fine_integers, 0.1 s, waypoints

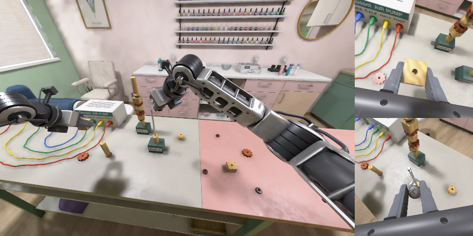R 517 124 294, 43 50 -75, 77 -64 1, 22. L 461 428 226, 67 3 -74, 4 -100 0, 37. Base. Head 6 36. Camera 127 10 525, 81 9 -58, 11 -99 0
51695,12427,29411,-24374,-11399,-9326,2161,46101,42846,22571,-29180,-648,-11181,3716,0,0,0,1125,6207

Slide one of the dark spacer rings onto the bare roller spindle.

52914,14626,29399,-24263,-11358,-9336,6,46107,42998,22530,-29170,-727,-11160,2718,-1,1,1,1181,6189
